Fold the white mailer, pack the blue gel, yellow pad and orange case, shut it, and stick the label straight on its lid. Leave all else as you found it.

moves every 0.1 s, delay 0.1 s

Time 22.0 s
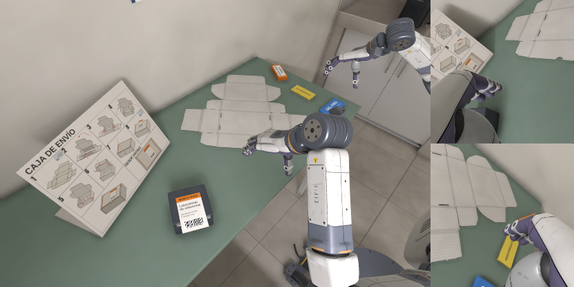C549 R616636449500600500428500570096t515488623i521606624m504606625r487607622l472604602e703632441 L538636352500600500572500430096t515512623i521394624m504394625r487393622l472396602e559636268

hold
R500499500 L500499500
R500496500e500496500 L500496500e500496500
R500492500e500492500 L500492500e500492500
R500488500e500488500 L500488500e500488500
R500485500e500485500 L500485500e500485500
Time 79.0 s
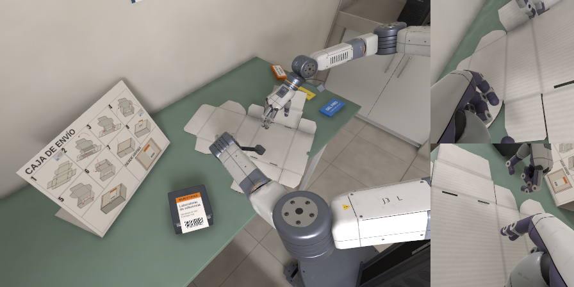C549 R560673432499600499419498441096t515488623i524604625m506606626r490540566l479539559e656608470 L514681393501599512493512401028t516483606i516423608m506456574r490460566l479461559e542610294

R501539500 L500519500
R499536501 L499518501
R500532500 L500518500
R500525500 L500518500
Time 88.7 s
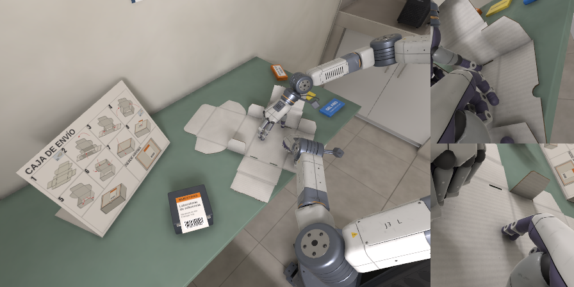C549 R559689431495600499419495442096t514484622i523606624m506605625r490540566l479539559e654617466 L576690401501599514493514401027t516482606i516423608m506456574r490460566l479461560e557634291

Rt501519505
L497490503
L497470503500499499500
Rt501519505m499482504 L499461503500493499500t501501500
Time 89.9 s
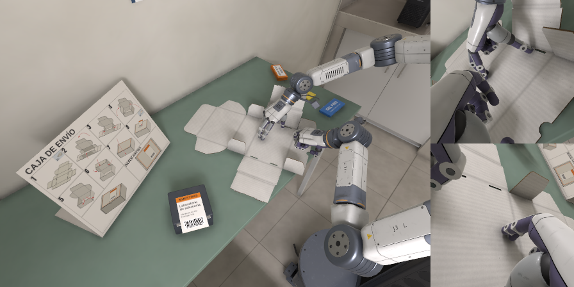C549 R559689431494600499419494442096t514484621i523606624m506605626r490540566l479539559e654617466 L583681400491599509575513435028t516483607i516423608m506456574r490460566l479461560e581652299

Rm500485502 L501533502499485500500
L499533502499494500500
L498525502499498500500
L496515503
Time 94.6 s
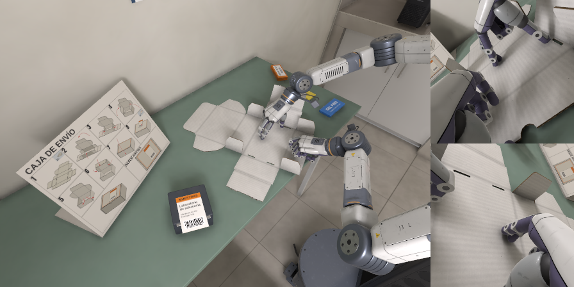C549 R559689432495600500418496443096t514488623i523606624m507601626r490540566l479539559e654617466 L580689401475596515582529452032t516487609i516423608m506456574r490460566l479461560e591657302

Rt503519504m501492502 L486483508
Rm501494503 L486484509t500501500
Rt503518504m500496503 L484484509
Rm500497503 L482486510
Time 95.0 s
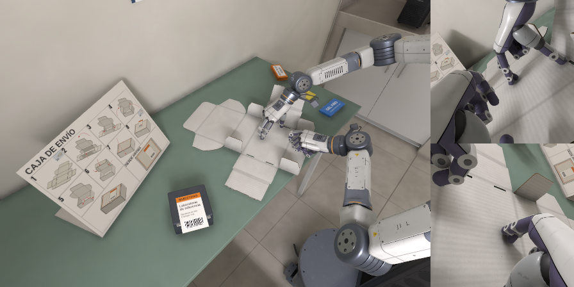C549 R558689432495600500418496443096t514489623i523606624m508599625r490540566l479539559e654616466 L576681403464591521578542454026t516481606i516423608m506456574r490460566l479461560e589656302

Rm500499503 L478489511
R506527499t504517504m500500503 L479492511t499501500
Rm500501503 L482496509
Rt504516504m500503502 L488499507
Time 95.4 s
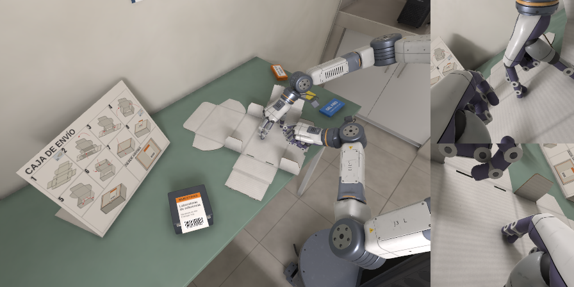C549 R559688432495600499418496442096t514489623i523606624m507600626r490540566l479539559e654616466 L570676406464591521578542454027t516483606i516423608m506456574r490460566l479461560e585654304

Rm500504502
Rt504514503m500505501
Rt505513503m499506501
Rt505512503m499507501
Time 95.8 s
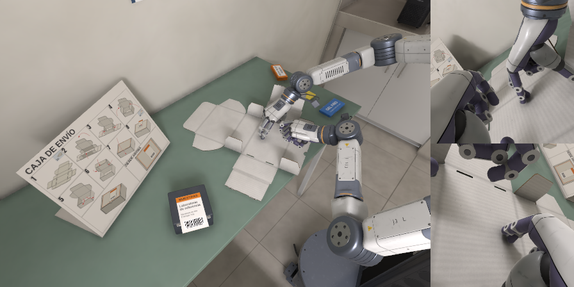C549 R559688432495600499418495442096t514490624i523606624m507600626r490540566l479539559e654616466 L568675408464591521578542454028t516483607i516423608m506456574r490460566l479461560e585653305

Rt505512503m499508501 L496503502
Rt505511503m499510500
Rt506511503m499511500 L495503502
Rt506510503m499512500
Rm499513499
Rt506508502m499514499
Rm499515499
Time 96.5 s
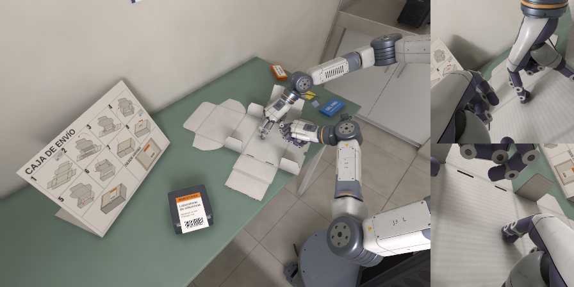C549 R559688432495600500419496442096t514491624i523606624m507601626r490540566l479539559e654616466 L567675407464591521578542454028t516483607i516423608m506456574r490460566l479461560e584653305

Rt507508502m499511499
Rt507508502 L499502501499500499500
Rm499504499 L507500497496501494500e499500500
Rm499501500 L517501491492501488500e502501500
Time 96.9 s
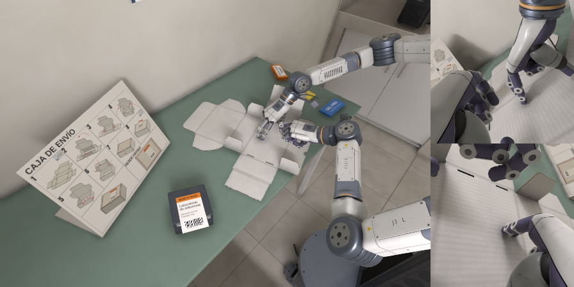C549 R559689432497600500419498442096t514488623i523606624m506613625r490540566l479539559e653616466 L567675407464591521578542454028t516483607i516423608m506456574r490460566l479461560e584654305

Rm499499501 L526514487489502482500e508504498
Rt508509503m499497502 L529531485488502481500e514507495
Rm499496502 L521543489491501486500e513507492
Rm500494502 L510544495495500492500e510505493
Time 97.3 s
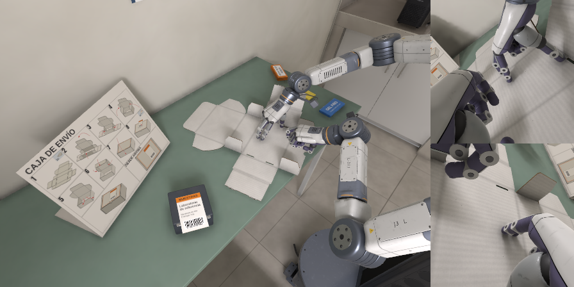C549 R559689432497600501419498442096t514488623i523606624m506614624r490540566l479539559e653616465 L576678403480597512583524449028t516483607i516423608m506456574r490460566l479461560e587655304

Ri501500500m500493502 L502536500
Rt508509503m500492503 L498523502
Rm500491503 L494511505
Rt508509503m500489503 L490506506
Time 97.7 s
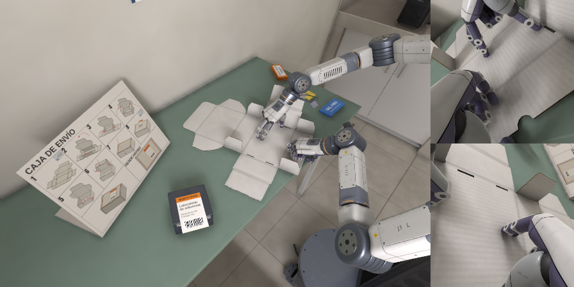C549 R558689432497600500419497442096t515487623i524606624m506613624r490540566l479539559e653616465 L581692400490599507584512448028t515483606i516423608m506456574r490460566l479461560e590656302

Rm500488503 L486506508t501500500
Rt509509503m500487503 L485505508500500501500
Rm501486503 L486502507502500505500
Rt510509503m501484503 L488498506505500508500t501497499
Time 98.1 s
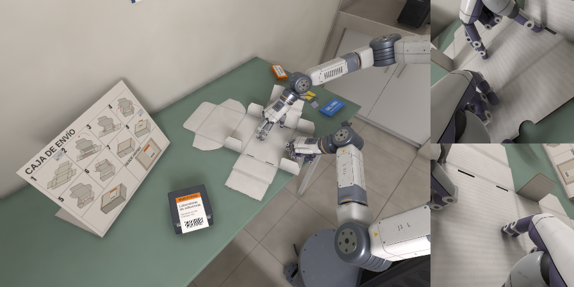C549 R559689431496600501419497442096t514487623i524606624m505613624r490540566l479539559e653617465 L580692401491599506584511448031t515486607i516423608m506456574r490460566l479461560e589656303

Rm502483503 L489494505508499512500t501495499
Rt511509503m502482504 L489489505509499515500t501494498e498499492
Rm503481504 L491485506510500517500t501492497e497499494
Rt510510503m503481504 L490481508510500516500t500491496e496498496
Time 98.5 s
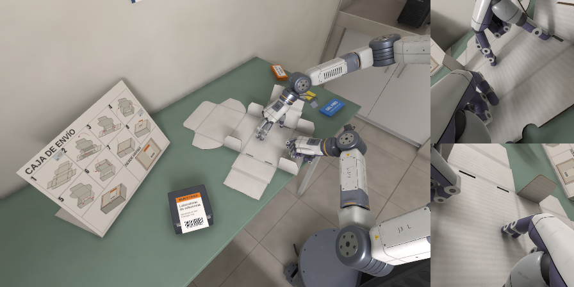C549 R558689432496600500419497442096t515486622i524606624m504612624r490540566l479539559e653617465 L578690401478597514582526449033t516488609i516423608m506456574r490460566l479461560e590656301

Rm504481503 L488481509507500510500
Rt510511503i499500500m504481503 L484482511t501492496
L480483513
Rm504483502 L477484515501499501500t502494497
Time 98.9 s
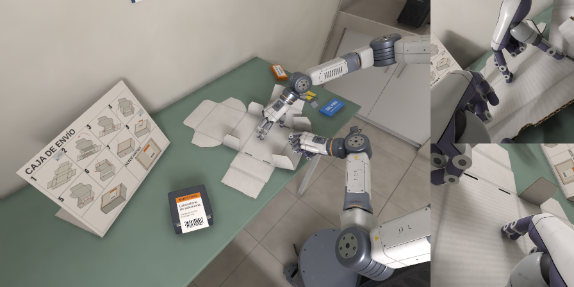C549 R558689432495600500418496442096t514486622i524606624m505608625r490540566l479539559e653617465 L577684402465591522577541451029t515484607i516423608m506456574r490460566l479461560e589656299

Rt512511503 L474487516
Rt512512503 L473492516t503498499
Rt513512504m503489503 L476496514t502501500
Rm502491503 L483497510t501502501
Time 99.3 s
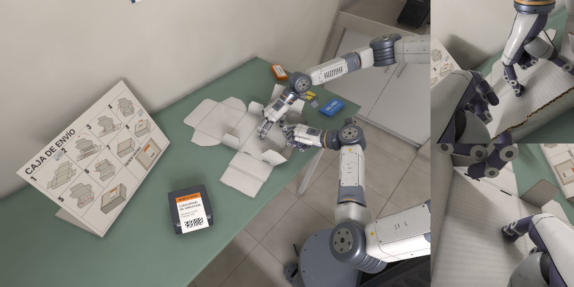C549 R558689432495600500419496442096t514486622i523606624m507601625r490540566l479539559e653617465 L570677405465591522577542452023t516478604i516423608m506456574r490460566l479461560e585654303

Rt512513504m501492504 L490498506t500502501
Rt511513503m500493503 Lt500502501
Rt511513503m500494503 L495501503t499502500
Rm500495503
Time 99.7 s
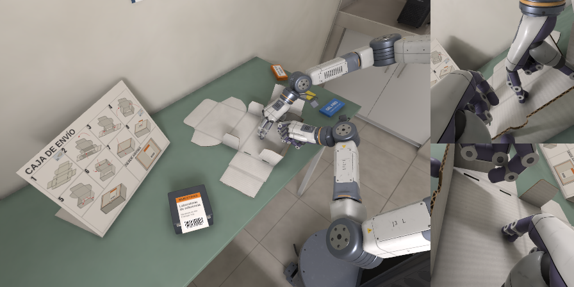C549 R558689432494600500419495442096t515487623i523606624m508601626r490540566l479539559e654617466 L566676408464591522577542452026t518481606i516423608m506456574r490460566l479461560e584653304

Rm500496503 Lt498501500
Rt512513504m500497503 Lt498501500
Rm500497502
Rm500498502
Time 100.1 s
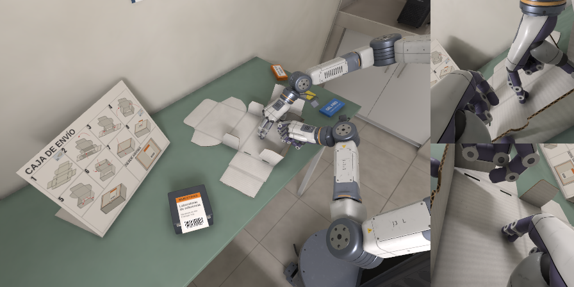C549 R558688432494600500419495442096t515488623i523606624m507602626r490540566l479539559e654616466 L566676408464591522577542452028t517483606i516423608m506456574r490460566l479461560e584653304

Rm500499502 L495499503e495498501
Rm500500502 L494481502500501500500t498500500e490495503
L491462499499503500500e484492502
Rt513511503m499501501 L480460490497511499500e471485484
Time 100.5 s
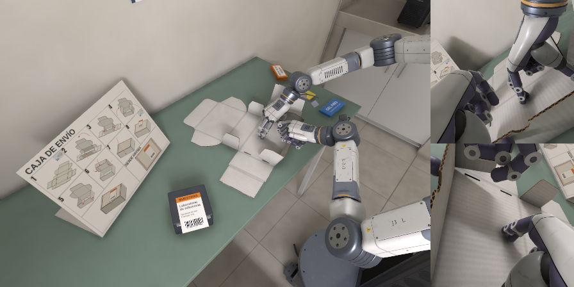C549 R558689432494600500419495442096t515488623i523606624m507602626r490540566l479539559e654617466 L566674408464591522577542452029t516484607i516423608m506456574r490460566l479461560e583653304

Rm499502501 L468476479494521497500t500499500e457476460
Rt513510503m499503501 L457493469493529497500t501500500e448463439
Rm499503501 L453501465492533496500t501500500
Rt513509502 L451505463491535496500
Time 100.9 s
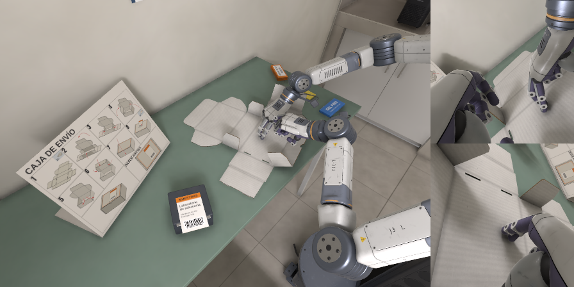C549 R558689432495600500419496441096t515489623i523606624m507603626r490540566l479539559e654616466 L557663400472593524564537433028t515483607i516423608m506456574r490460566l479461560e569644292

Rm499504501 L452505464491534496500
Rt513508502m499505501 L457505469493530496500
Rm499506501 L463504475495525496500e471439475
L468504479495521497500e476445486
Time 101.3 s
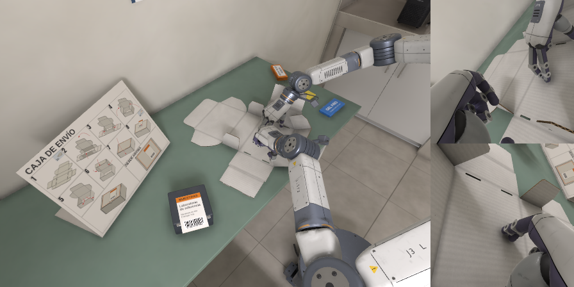C549 R558689432495600500419496441096t515488623i523606624m507603625r490540566l479539559e654616466 L541664386486596522529526408028t516483607i516423608m506456574r490460566l479461560e552621270

Rm499507500 L468504480495519497500e482455492
Rt514508502m499508500 L469505480495519497500e489470497
L470505481495519497500
Rm499509500 L471506482495520498500e499499503
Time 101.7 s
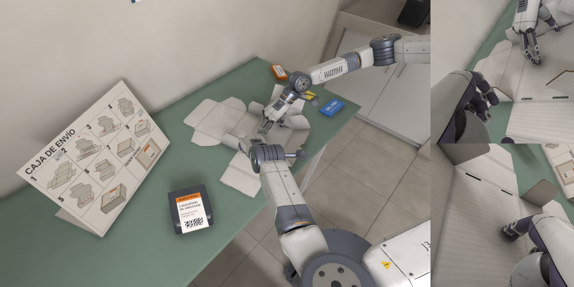C549 R558689432495600500419496441096t515489623i523606624m507603625r490540566l479539559e654616466 L531665377495598519505519402028t516483607i516423608m506456574r490460566l479461560e545604266

Rt514507502 L473513483495520497500e502513507
Rm499510500 L475524484496519497500
L483538489497513498500
Rm499511500 L490548496498507499500
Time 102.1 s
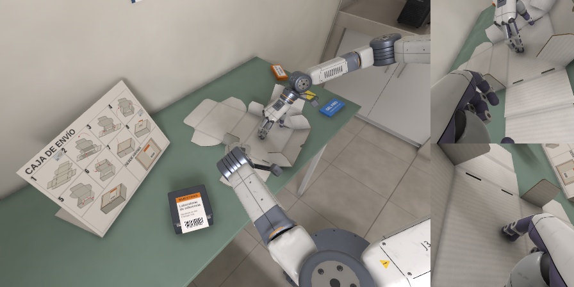C549 R559689432495600500419496441096t515489623i523606624m507604625r490540566l479539559e654616466 L521669368502599513480513403028t516483607i516423608m506456574r490460566l479461560e545606268

Rt514506501 L496554500
Rm498512500 L496553501
Rt514506501 L497541501
L498526502e503509508
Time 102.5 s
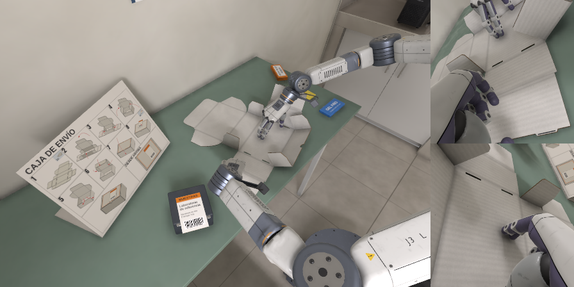C549 R558689432496600500419497441096t515489623i523606624m507607625r490540566l479539559e654616466 L519687367504599512474512404028t516483607i516423608m506456574r490460566l479461560e548616274

Rt513506502m499504500 L500512505
Rm499503500 L502507508
Rt512506502m500502500 L504507510
Rt512507502m500499501 L504506511501500499500
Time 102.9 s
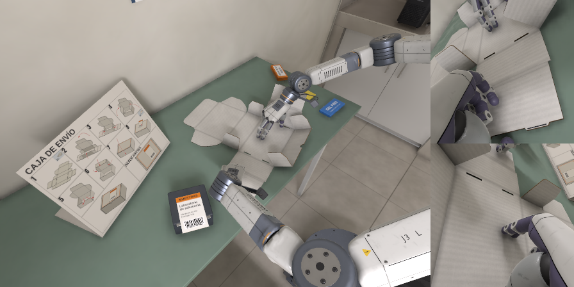C549 R559689432496600501419497441096t514488623i523606624m505613625r490540566l479539559e653616465 L520693367503599511474512404028t515483607i516423608m506456574r490460566l479461560e548618277

Rm501497501 L503502508504500498500t501500500
Rm501495502 L501498504508500497500
Ri501500500m501493502 L501492503513501495500
Rt511509502m501492502 L501487504516500495500
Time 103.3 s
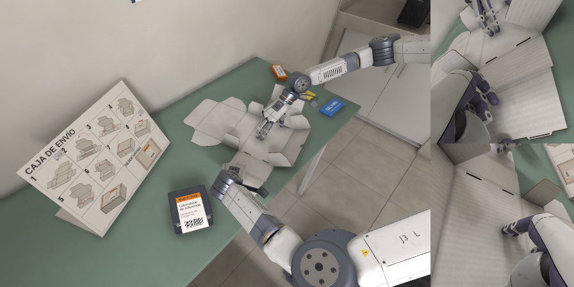C549 R558689432496600501419498441096t514487623i523606624m505614624r490540566l479539559e653616465 L520692369504599516475516405029t515484607i516423608m506456574r490460566l479461560e549619276

Rt511510503m501490503 L502483505518500494500t502498499
Rt511511503m501489503 L503481506517500495500
Rt510513503m501488503 L505481510512500496500t503497499
Rm501487503 L507481515t503497499
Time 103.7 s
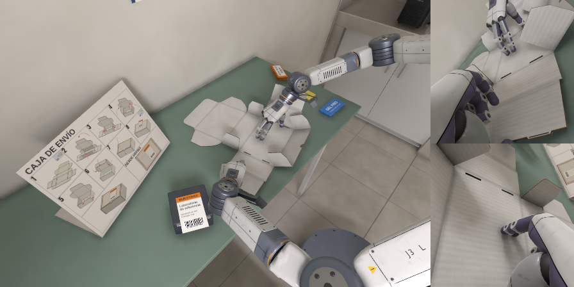C549 R558689432496600500419497441096t514486622i524605624m506613624r490540566l479539559e653616465 L521686370509593536476538411030t515485607i516423608m506456574r490460566l479461560e553623272

Rt510513503m501485503 L510484518503500498500t503497499e497496500
Rt509513504i500501500m501484504 L512488520504501498500
Rm501482504 L513493521504501498500t502496499
Ri500501500m501481504 L512496520503500498500t502497499
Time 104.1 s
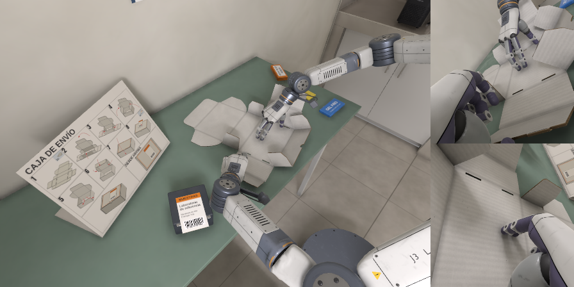C549 R558689432496600501419497442096t513486622i524605624m506613624r490540566l479539559e653616465 L522679372510590542477543413029t516484607i516423608m506456574r490460566l479461560e553622270

Rt509513503i500502499m502480503 L506499510500500499500
Rm502479503 L497504497498500499500t502501500
Rm502478503 L489516485497500500500t502503501
Rt508513504m502477504 L485526479497500500500t501503501
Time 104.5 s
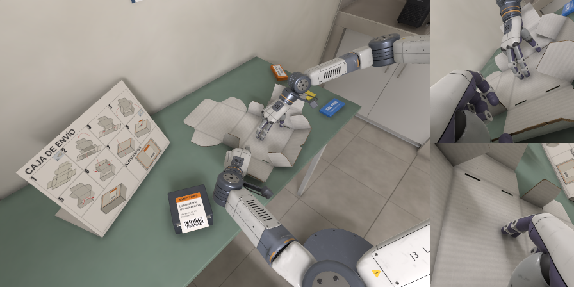C549 R558689432496600500419497442096t513485622i524606624m506612624r490540566l479539559e653617465 L525675376511589544476545414024t516479605i516423608m506456574r490460566l479461560e553621270

Ri500499500m501477503 L487535483t499502501
Rt507512503m501477503 L492537492t498501501e505512510
Rm501478503 L500529505
L505515514
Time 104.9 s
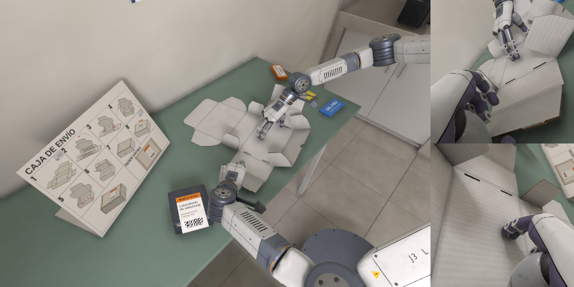C549 R558689432495600500419496442096t513485622i524606624m506606624r490540566l479539559e653617465 L521687368512590541476543413027t517483607i516423608m506456574r490460566l479461560e555625272

Rm501482503 L509505519
Rm501484503 L510503519500500500500
Rt506511503i500500501m501486503 L507498517503500499500
Rm501488503 L505492514505500498500t500501499
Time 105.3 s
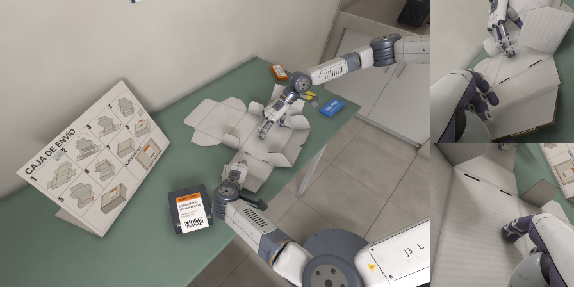C549 R558689432495600500419496442096t514486622i524606624m506601625r490540566l479539559e654617465 L523689372511591541476542412028t515483607i516423608m506456574r490460566l479461560e555627275

Rm501489503 L503484511505500498500
Rm501490503 L503478510t500501499
Rm501491503 L503473511e493487493
Rm502492503 L504471513e491484494
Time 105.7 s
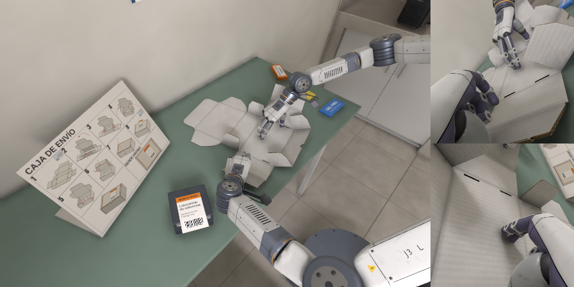C549 R558689432494600499419495442096t514486622i524606624m506601625r490540566l479539559e654617466 L526685377512588545477547415028t516483607i516423608m506456574r490460566l479461560e555627274

Rm502493503 L506468516
Rt505511503m501494503 L508468520t501500500
Rm501495503 L511468526
Rm501496503 L515471531
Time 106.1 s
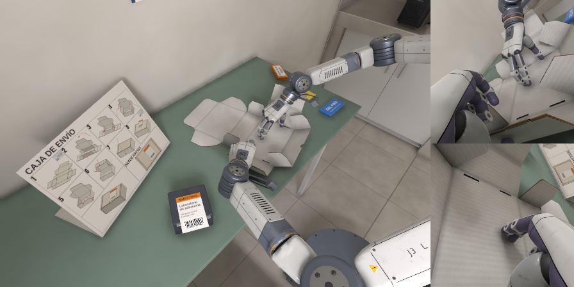C549 R558689432494600499418495442096t514486622i524606624m506601626r490540566l479539559e654617466 L529671382512588545477547415028t516483607i516423608m506456574r490460566l479461560e552621272

Rm502497503 L518476537e488488517
Rt506510503m502498503 L520482541
Rm502499502 L521489543t500499499
Rm502500502 L521495542
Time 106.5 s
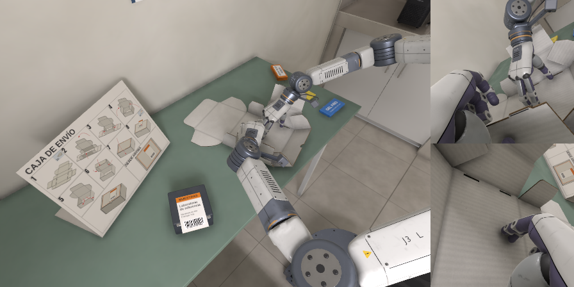C549 R558688432494600499418495442096t513486622i524606624m506602626r490540566l479539559e654617466 L535661393512588545476547415029t516484607i516423608m506456574r490460566l479461560e547617278

Rt505509502m501501501 L519501538t500499499
Rm501502501 L514505531e497499524
Rm501503501 L507505519
Rt505508502m501503501
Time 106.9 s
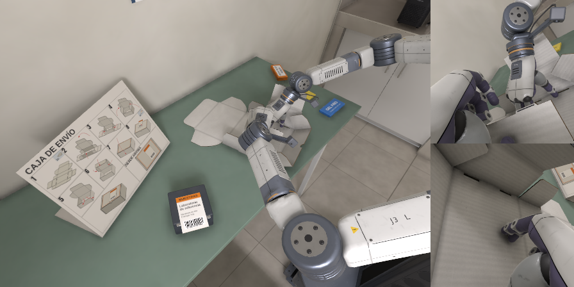C549 R558688432495600499418495442096t513487622i524606624m506602626r490540566l479539559e654616466 L544658408512588545476547415028t516483606i516423608m506456574r490460566l479461560e545617289

Rm501503501
Rt505506501m501503501
Rm501504501
Lt500501500
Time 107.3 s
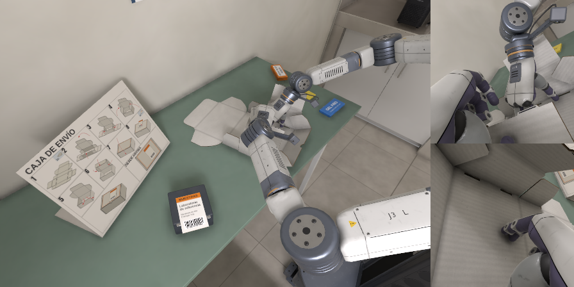C549 R559689432495600500418496442096t513488623i524606624m506604626r490540566l479539559e654616466 L545659411512588545477547415027t516482606i516423608m506456574r490460566l479461560e545616290

Rt506505501m501505501
Lt499502500
Rt505504501
Rt505503500m501506501
Lt500501500
hold
Rt505504501m501507500
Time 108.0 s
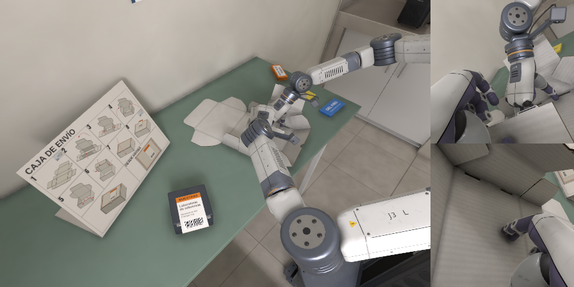C549 R559689432495600500418496442096t513488622i524606624m506604626r490540566l479539559e654616466 L546659410512588545477547415029t515484607i516423608m506456574r490460566l479461560e545616290

Rm501508500
hold
Rm502509500 Lt501500500
hold
hold
Rm501510500
hold
Rm501511500 Lt500499499
hold
Rm501512499
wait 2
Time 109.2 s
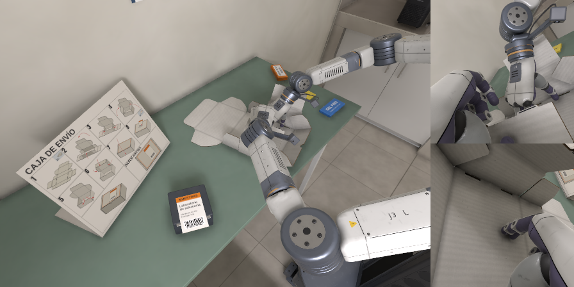C549 R559689432496600500418497442096t513488622i524606624m507610625r490540566l479539559e654616466 L545659410512588545477547415027t516482606i516423608m506456574r490460566l479461560e545616290

Rm501503500 L497503503t500501500
Rm500500501
Rm500498501
Rm500496502 Lt500501500
Rm500495502
Rm500494502 Lt500501500
Rm500492502
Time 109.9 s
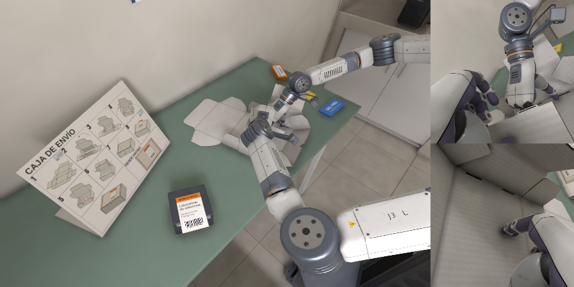C549 R559689432497600501419498442096t513487621i524605624m507613624r490540566l479539559e653616466 L545659410512588545477547415028t516483607i516423608m506456574r490460566l479461560e545616290

Rt506506502m500491503
Ri500501500m500490503
Rm500489503
Rm500488503
Rm500487503
Rm500486503
Rt506507501m500485503
hold
Rt507507502m500484504
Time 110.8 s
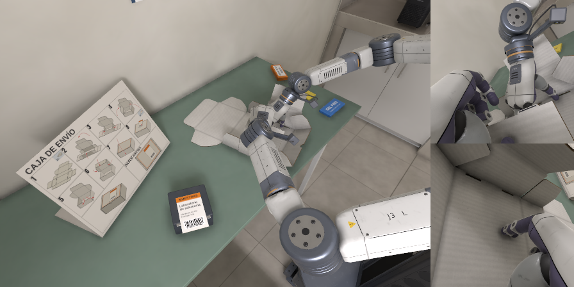C549 R558689432496600500419497442096t512485621i524605625m506612624r490540566l479539559e653616465 L545659410512588546477547415028t516483607i516423608m506456574r490460566l479461560e545616290

Rt506508502i500502499m500482503
Rm500481504 L497494503
Rt507507502m500481504 L497482503
R507516501499500498500m500480504 L497470503
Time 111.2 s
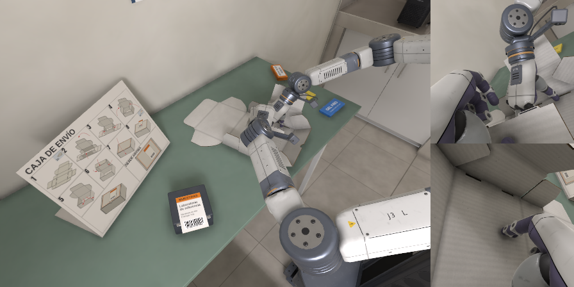C549 R558689431496600500419497442096t512485621i523604625m506611624r490540566l479539559e653617465 L545657410512588545477547415028t516483607i516423608m506456574r490460566l479461560e545616290

R505502502500501499500t508507502m500479504 L498467503
R503492502500503500500t506506501i501504498m500478503e505492506 L499475503
R500486500500507500500i501503499m500481502 L500487501
R497486496500515500500t498499501i500502499m500495500
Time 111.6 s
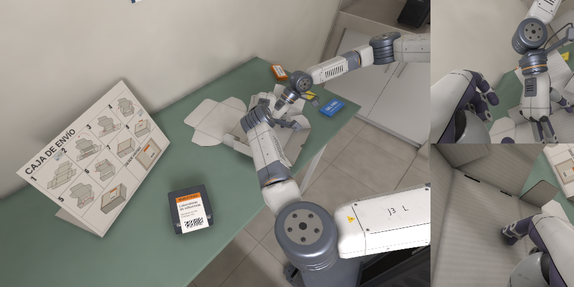C549 R559687432496600500418497443092t519491622i524604625m506593627r490540566l479539559e655615467 L544646411512588545477547415028t516483607i516423608m506456574r490460566l479461560e542609289

R496491490499524499500t497497501m500512499
R496498487499530499500m500516498
R495501487499531499500
R495502487499531499500t499500500
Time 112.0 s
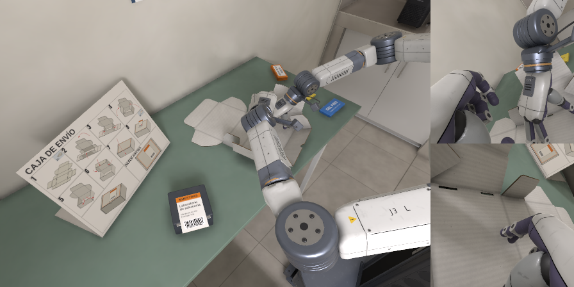C549 R558684428497600500404497471096t516488623i523602626m506603626r490540566l479539559e656615467 L545645411512588545477547415028t516483607i516423608m506456574r490460566l479461560e541608289

R495501488499532499500 L500501501
R496501490500525500500m500501500
R497500495500514500500
R499501499
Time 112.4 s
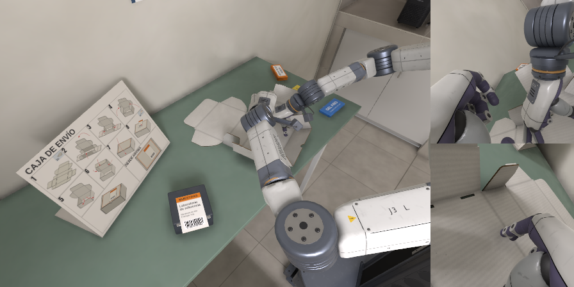C549 R556684424498600500400498508096t515488623i523602626m506606626r490540566l479539559e655625461 L545646411512588545477547415028t516483607i516423608m506456574r490460566l479461560e541608289

R500501501500501500500
hold
hold
hold
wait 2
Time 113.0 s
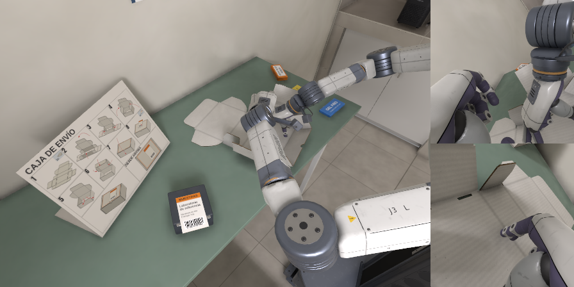C549 R556684424498600500401498510096t515488623i523602626m506606626r490540566l479539559e655626460 L545646411512588545477547415028t516483607i516423608m506456574r490460566l479461560e541608289

L502499499
L503498498
R500500500 L503498498
hold
hold
